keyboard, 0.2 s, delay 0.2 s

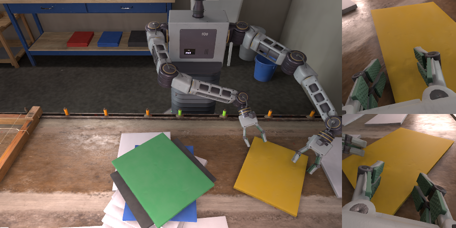R 415 943 773, 27 53 -81, -93 36 -8, 69. L 604 960 645, -58 67 -47, -77 -26 58, 69. Camera 1000, -1 69 72, 100 1 0

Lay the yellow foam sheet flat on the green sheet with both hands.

R> f4
